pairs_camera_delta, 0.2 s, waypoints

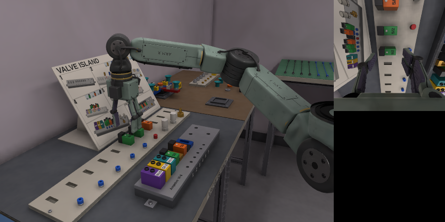R -132 41 804, 2 93 38, 89 15 -43, 66. Base. Camera 425, -2 -92 -38

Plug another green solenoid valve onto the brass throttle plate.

position x=-4 y=+7 z=+5 rotation rx=+0.3 ry=-0.2 rz=+0.4
